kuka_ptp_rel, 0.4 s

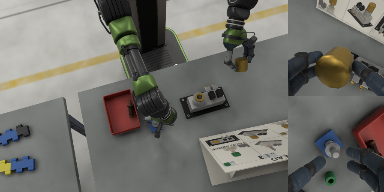R joints -1 30 57 22 -73 120, 649 -200 102, -13 -21 -97, -53 -81 25, 30, tips 0 -24 146, 12 23 147, -12 23 147. L joints -5 -5 113 27 -62 97, 574 169 212, 58 20 -79, 33 -95 0, 41, tips 0 31 145, 12 -27 145, -12 -28 145. Torso joints 808. Base. Camera 868 -265 1044, -34 5 -94, 33 94 -6

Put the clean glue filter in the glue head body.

R: PTP_REL {A1 0.09, A2 0.85, A3 -4.70, A4 0.57, A5 3.51, A6 -1.66}
R: GRIP(29.6)
L: GRIP(26.6)
